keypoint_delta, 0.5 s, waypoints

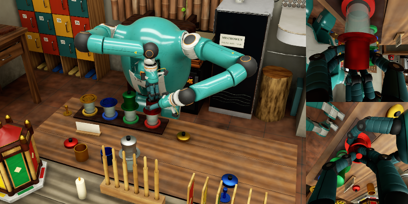R -23 799 1283, 0 100 -1, 40 -1 -91, 2, tips 0 -9 144, 12 9 146, -12 10 146. L -19 837 1277, -62 54 57, -68 -1 -73, 48, tips 0 33 145, 12 -33 146, -12 -32 147. Base. Camera 1723, -1 54 84, 100 2 0

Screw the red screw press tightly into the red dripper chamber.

R504501500518500493479501506t500525484i500477489m500479490 L500501500510499511490499490t500470489i500525493m500524493
